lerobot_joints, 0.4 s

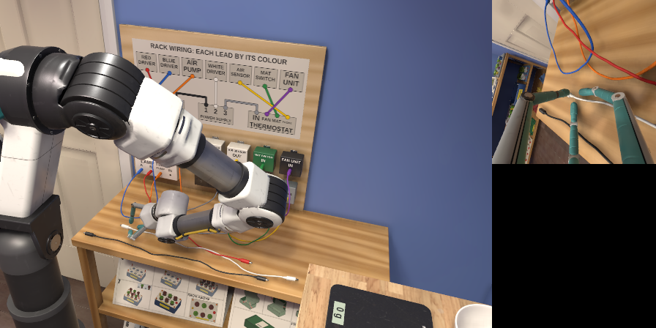R joints 30 44 -91 95 -4 -13 -133, 460 -2 768, 39 63 -67, -36 -57 -74, 24, tips 0 -17 200, 16 9 199, -17 10 199. Torso joints 514. Base. Camera -521 -507 1629, 86 12 -50, 17 -99 4
{"j1.pos": 30.5, "j2.pos": 43.7, "j3.pos": -91.1, "j4.pos": 95.3, "j5.pos": -4.2, "j6.pos": -12.7, "j7.pos": -132.6, "grip.pos": 14, "thumb_x.pos": 0.0, "thumb_y.pos": -17.0, "thumb_z.pos": 199.5, "index_x.pos": 16.0, "index_y.pos": 9.3, "index_z.pos": 199.4, "middle_x.pos": -16.6, "middle_y.pos": 9.6, "middle_z.pos": 199.1, "t1.pos": 513.7, "forward.pos": 0.0, "left.pos": 0.0, "turn_left.pos": 0.0}

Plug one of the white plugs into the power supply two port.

{"j1.pos": 30.0, "j2.pos": 42.9, "j3.pos": -90.7, "j4.pos": 94.0, "j5.pos": -4.5, "j6.pos": -12.2, "j7.pos": -132.6, "grip.pos": 6, "thumb_x.pos": 0.0, "thumb_y.pos": -8.7, "thumb_z.pos": 199.5, "index_x.pos": 9.6, "index_y.pos": 5.8, "index_z.pos": 200.0, "middle_x.pos": -10.6, "middle_y.pos": 6.3, "middle_z.pos": 199.7, "t1.pos": 513.7, "forward.pos": 0.0, "left.pos": 0.2, "turn_left.pos": 0.0}
